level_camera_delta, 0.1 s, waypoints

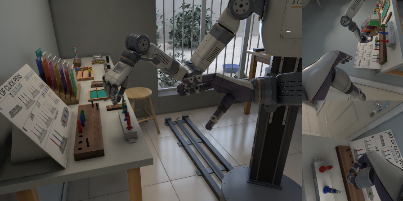R -140 316 756, -21 97 13, -56 -1 -83, 0, tips 15 36 124, 16 56 125, 6 44 68, -10 41 61, -22 40 55. L 105 245 519, -83 52 -19, 47 49 -74, 96, tips 15 12 123, 21 -106 124, 4 -106 125, -13 -107 122, -28 -104 102. Base. Camera 453, -1 39 92, 100 4 0

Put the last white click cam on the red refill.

R540506476500498500501t500503499i500498499m500500500r500500501l500500500 L500500500501500499500 B500500500
